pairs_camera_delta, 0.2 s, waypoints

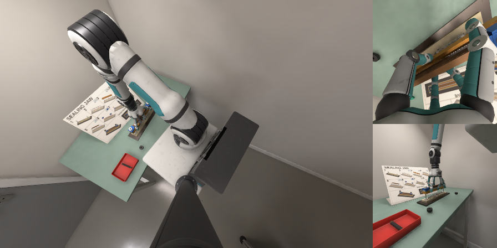R -338 -50 925, 0 36 93, -91 -40 15, 38, tips 0 -20 146, 89 -29 145, 17 25 146, -18 25 145, -89 -29 145. Base. Camera 927, 0 -36 -93

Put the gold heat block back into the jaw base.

position x=+0 y=+1 z=+3 rotation rx=+0.0 ry=-0.1 rz=+0.0 grip=-15 thumb thumb_x=+0 thumb_y=+32 thumb_z=-23 index index_x=+0 index_y=+0 index_z=+0 middle middle_x=-5 middle_y=-29 middle_z=-14 ring ring_x=+4 ring_y=-26 ring_z=-12 little little_x=+0 little_y=+0 little_z=+0 | base forward=+0 left=+0 turn_left=+0.0
